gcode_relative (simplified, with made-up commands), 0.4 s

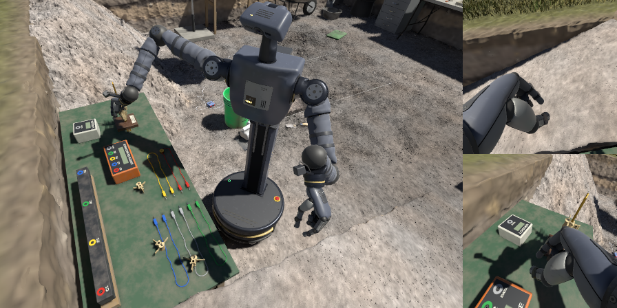R 299 -724 978, 35 -26 -90, -54 -84 3, 8, tips 15 30 124, 15 64 126, 7 43 74, -10 40 66, -22 39 60. L 605 331 1129, 44 -26 -86, -46 -89 3, 8, tips 15 -30 124, 16 -63 125, 6 -44 74, -10 -40 66, -21 -39 60. Base. Camera 1035 260 1831, -64 -26 -72, -41 91 4

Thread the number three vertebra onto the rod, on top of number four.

T1 G91 G1 X0.9 Y0.4 Z0.2 A0.1 B0.0 C0.3 S7.9
T2 G91 G1 X-0.2 Y0.8 Z-0.1 A0.0 B0.0 C0.0 S8.1
M100 (base) 73.0 8.4 13.5
